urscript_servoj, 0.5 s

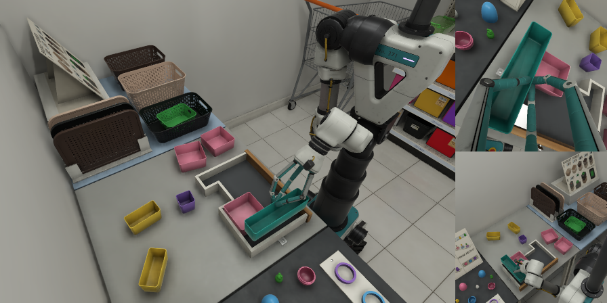R joints 0 -7 -44 129 -36 -104 124, 455 -41 116, 61 -10 -79, -17 -99 0, 0, tips 0 -6 198, 3 3 198, -4 3 199. Torso joints 391. Base. Camera 901 223 829, -48 -52 -70, -73 68 0
servoj([0.0078, -0.1272, -0.7741, 2.2551, -0.6363, -1.8216, 2.1655])
rq_move(255)
set_thumb([0.000, -0.006, 0.198])
set_index([0.003, 0.003, 0.198])
set_middle([-0.004, 0.003, 0.199])
set_torso([0.391])
set_base([0.000, 0.000, 0.0000])

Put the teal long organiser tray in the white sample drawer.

servoj([-0.0143, -0.1248, -0.7592, 2.2319, -0.6325, -1.7943, 2.1892])
rq_move(170)
set_thumb([0.000, 0.025, 0.183])
set_index([-0.034, -0.020, 0.173])
set_middle([0.036, -0.021, 0.173])
